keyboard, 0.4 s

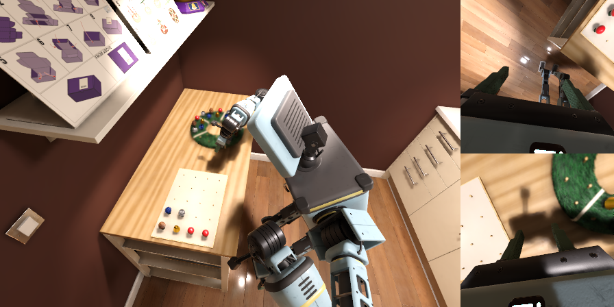R -44 896 883, -31 94 14, 34 -3 94, 56. L 101 733 201, -1 100 0, -18 0 98, 110. Base. Camera 1837, 2 73 68, 100 -3 0

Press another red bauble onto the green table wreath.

R> a22 r1 s93 q12
